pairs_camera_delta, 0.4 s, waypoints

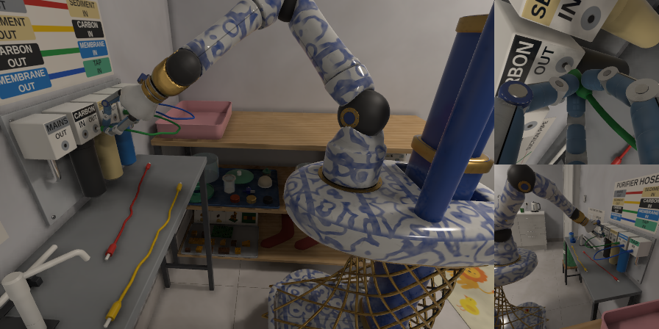R -347 -99 642, -83 45 33, 55 76 34, 6, tips 0 -6 144, 12 7 146, -12 6 146. Base. Camera 1226, 1 -89 -46

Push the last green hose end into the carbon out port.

position x=-10 y=+0 z=+0 grip=-6 thumb thumb_x=+0 thumb_y=+3 thumb_z=-1 index index_x=-23 index_y=-6 index_z=-14 middle middle_x=+25 middle_y=-6 middle_z=-15 | base forward=+0 left=+0 turn_left=+0.0
